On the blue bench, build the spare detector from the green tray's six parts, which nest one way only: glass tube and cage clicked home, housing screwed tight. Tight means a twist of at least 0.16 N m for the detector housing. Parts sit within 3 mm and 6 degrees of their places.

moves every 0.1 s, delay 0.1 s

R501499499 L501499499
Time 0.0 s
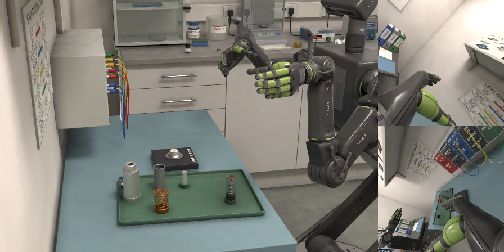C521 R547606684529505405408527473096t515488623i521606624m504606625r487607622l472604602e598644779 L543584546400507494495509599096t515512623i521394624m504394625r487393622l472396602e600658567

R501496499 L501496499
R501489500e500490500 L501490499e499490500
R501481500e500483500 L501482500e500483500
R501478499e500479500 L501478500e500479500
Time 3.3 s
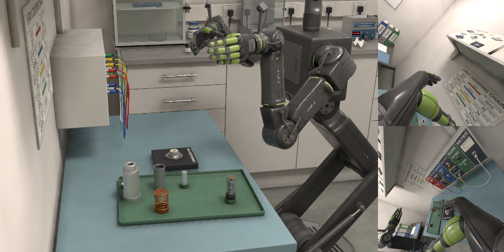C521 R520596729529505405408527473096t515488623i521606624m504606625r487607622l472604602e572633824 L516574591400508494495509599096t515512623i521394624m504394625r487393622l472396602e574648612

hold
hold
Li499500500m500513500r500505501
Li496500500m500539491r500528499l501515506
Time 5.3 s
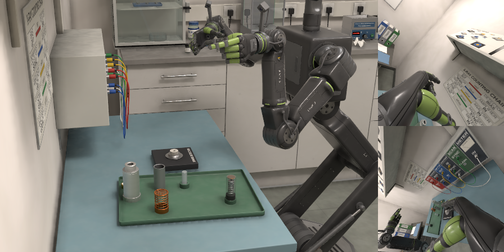C521 R520596729529505405408527473096t515488623i521606624m504606625r487607622l472604602e572633824 L518575589401510495496509600057t515504625i515408626m506456574r490460566l479461560e576649610

L515537481500505492500t500491500i500511500
L516542479501506491500t500490500i500511500
L516544478501506490500t500489500i500504500e540524495
L516545479500505490500t500491500i500503500e542521496
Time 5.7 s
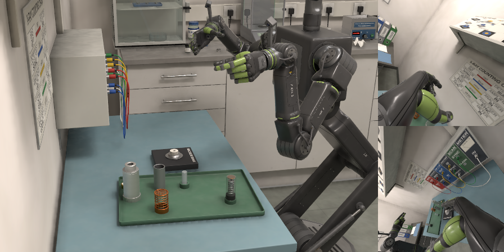C521 R520596729529505405408527473096t515488623i521606624m504606625r487607622l472604602e572633824 L524592581403522504506508599038t515492625i515422626m506456574r490460566l479461560e592659608

L516545479500505490500t500501500i500502500
L515544479500506490500t500494499i501512498m500500499r500500499l500500498
L515544479500506491500t500498500i500501500m500501500r500499500l500500499
L515545479501505491500t500496500m500501500
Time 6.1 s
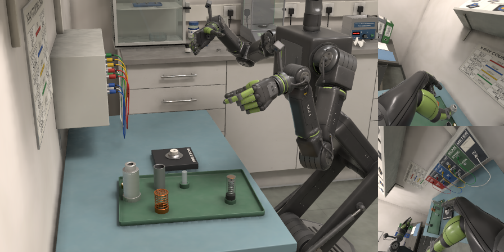C521 R520596729529505405408527473096t515488623i521606624m504606625r487607622l472604602e572633824 L531613572408537512516507599029t515486625i515429625m506456574r490460566l479461559e609667608

L514545479501505490500t500498500m500500501r500500501
L513546480500505490500
L512546481500505491500
L511546482500505491500
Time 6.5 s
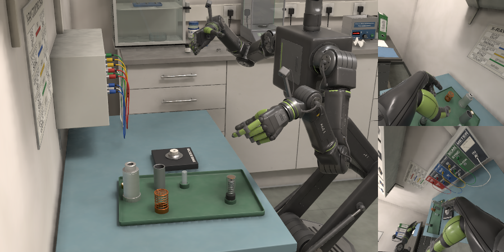C521 R520596729529505405408527473096t515488623i521606624m504606625r487607622l472604602e572633824 L537634564415549520524503597028t515483624i515424626m506457575r490460566l478461559e622670610

L508542485500505492500
L504536489500503494500
L499526494500502496500
L496516498
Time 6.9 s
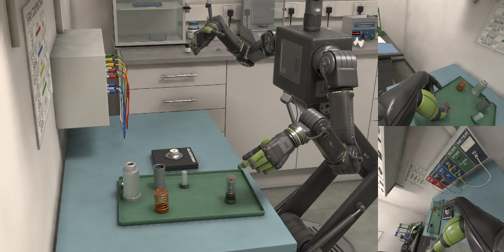C521 R520596729529505405408527473096t515488623i521606624m504606625r487607622l472604602e572633824 L540652558422558525531500595028t515483624i515424626m506457575r490460566l478461559e628671612

L497508500500500499500
hold
hold
hold
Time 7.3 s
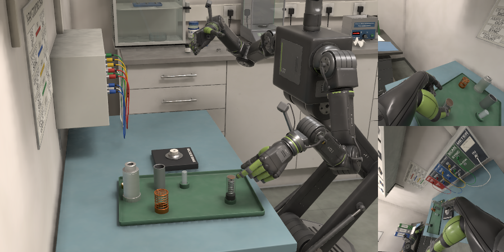C521 R520596729529505405408527473096t515488623i521606624m504606625r487607622l472604602e572633824 L539655558423559525531500595028t515483624i515424626m506457575r490460566l478461559e628672612

hold
L496505503t500499500i500501500
L492510506
L490513507
L490514506
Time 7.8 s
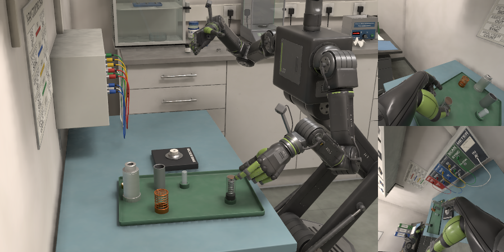C521 R520596729529505405408527473096t515488623i521606624m504606625r487607622l472604602e572633824 L537658560423559525531500595027t516482624i515425626m506457575r490460566l478461559e627673615

L491513504
L493510502
L496506501
hold
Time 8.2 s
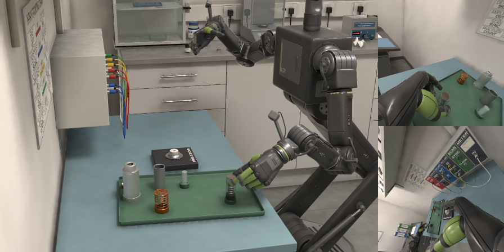C521 R520596729529505405408527473096t515488623i521606624m504606625r487607622l472604602e572633824 L534663561423559525531500595026t516482624i515425626m506457575r490460566l478461559e626674617

L500500500
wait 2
Lt499495500i500506500
hold
Lt500495500i500506500
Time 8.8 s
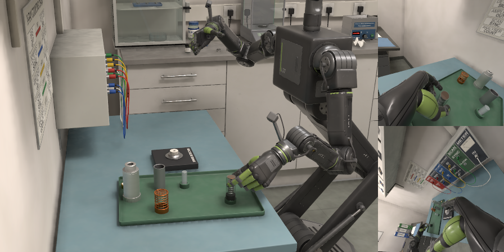C521 R520596729529505405408527473096t515488623i521606624m504606625r487607622l472604602e572633824 L533664561423559525531500595021t515478624i515429626m506457575r490460566l478461559e626674618

Lt500496500i500506500
Lt500496500i500506500
Lt500496500i500506500
Lt500495500i500506500
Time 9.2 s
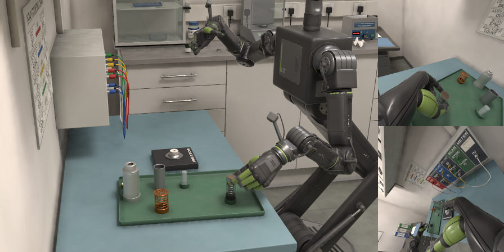C521 R520596729529505405408527473096t515488623i521606624m504606625r487607622l472604602e572633824 L533663561423559525531500595014t515475625i515434626m506457575r490460566l478461559e626674618

Lt500497499i500505499m500500499
Lt500492498i501510497m500500498r500500498l501499499
Lt501487496i502514495m500500497r500500497l501500497
L500495500t501485496i502514495m500500497
L500487500t501483496i502514496m500500497r500500497l501500497
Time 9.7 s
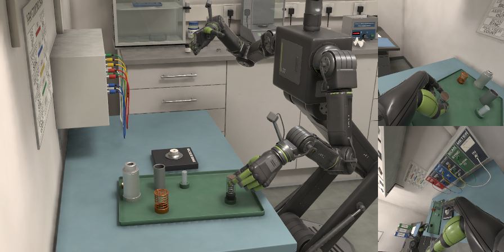C521 R520596729529505405408527473096t515488623i521606624m504606625r487607622l472604602e572633824 L533663561423559525531500595013t515474624i515437625m507456572r490460564l479461557e626674617

L496482507m500500497r500500497
L488482520t502484496m500500497r500500497l500500498
L480485532i503516495m500500497r500500497l500500498
L475488541
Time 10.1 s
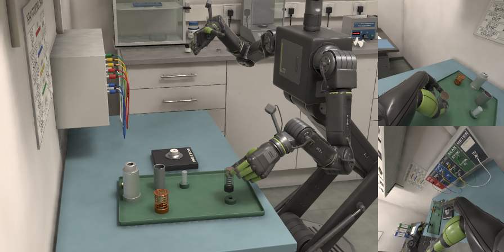C521 R520596729529505405408527473096t515488623i521606624m504606625r487607622l472604602e572633824 L530657567423559525531500595012t515473624i515436626m507456569r490460561l479461555e621674618

L472490546m500500497r500499497l500499498
L471491547
L472492546m500500497r500499498l500499498e481501514
L472492546e486499506
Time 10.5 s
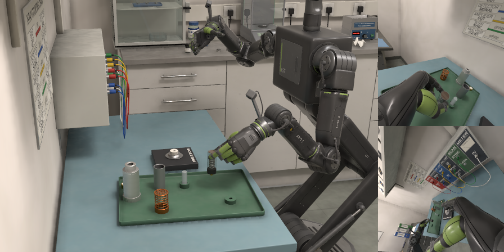C521 R520596729529505405408527473096t515488623i521606624m504606625r487607622l472604602e572633824 L517653587423559525531500595012t515473624i516436626m507456566r490459558l479460552e611676626

L473492546m500499498r499499499l500499499e485497501
L473493546e483496498
L472493546e481493493
L472494546m500500499r500499499l500499500e478491496
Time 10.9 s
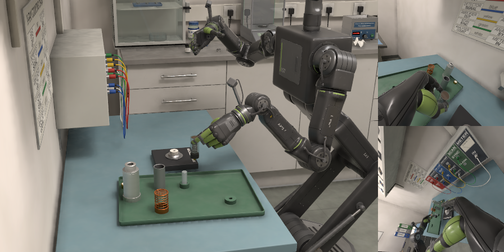C521 R520596729529505405408527473096t515488623i521606624m504606625r487607622l472604602e572633824 L505650608423559525531500595012t515473624i516436626m507455563r490459557l478459551e603674625

L474496543e477490498
L477498539e478490496
L483501530e484492497
L489504519e491497502
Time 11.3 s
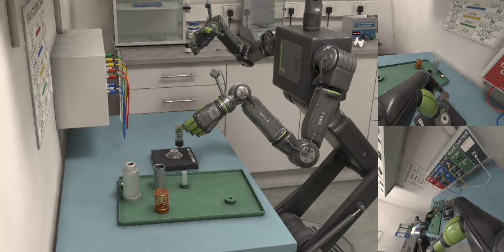C521 R520596729529505405408527473096t515488623i521606624m504606625r487607622l472604602e572633824 L493649627423559525531500595012t515473624i516436626m507455563r490458556l478458551e594670625

L495505509
L499504503
L501502500
hold
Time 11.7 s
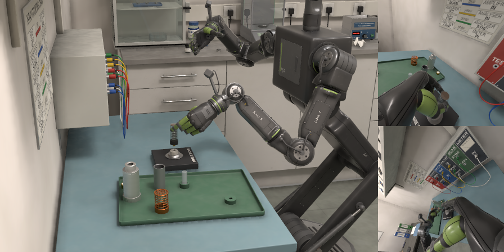C521 R520596729529505405408527473096t515488623i521606624m504606625r487607622l472604602e572633824 L491651631423559525531500595012t515473624i516436626m507455563r490458556l478458551e594670626

hold
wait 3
L502499498
hold
hold
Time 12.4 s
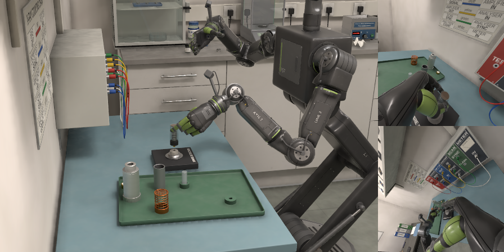C521 R520596729529505405408527473096t515488623i521606624m504606625r487607622l472604602e572633824 L491651630423559525531500595012t515473624i516436626m507455563r490458556l478458551e594670626

hold
L500502500501500500500
L500506500
L500508500501500500500
L501508500t503485496r500499499
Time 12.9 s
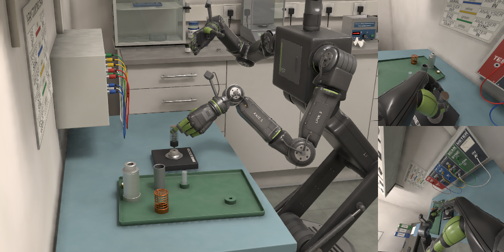C521 R520596729529505405408527473096t515488623i521606624m504606625r487607622l472604602e572633824 L491653630423559526531499595012t515473624i516436626m507455563r490458556l478458551e595671626

L501507499
L501506499
L501503499
hold
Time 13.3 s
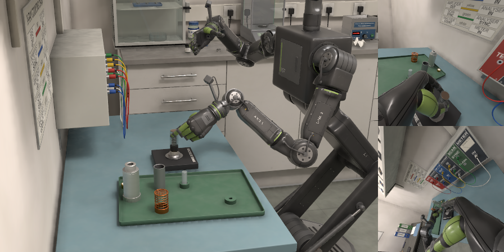C521 R520596729529505405408527473096t515488623i521606624m504606625r487607622l472604602e572633824 L491656630423559526531499595012t516473624i516436626m507455563r490457556l478458551e597672627

hold
Lt501489497i501512496
Lt500496499i500504499
Lt500501500i500499500
Lt500503500i500496500
